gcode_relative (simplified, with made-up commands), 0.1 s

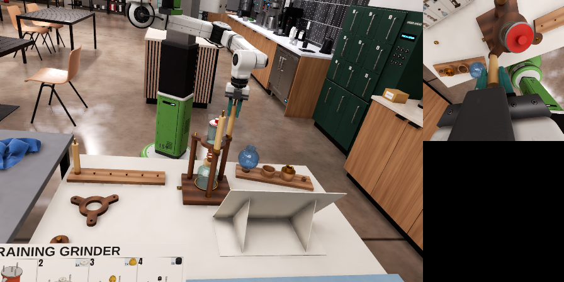R 369 500 375, 0 0 -100, 30 -95 0, 25. Base. Camera 1464 766 818, -85 -26 -47, -37 92 15

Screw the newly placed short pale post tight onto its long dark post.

G91 G1 X0.0 Y0.0 Z0.0 A0.0 B0.0 C-12.0 S0.0
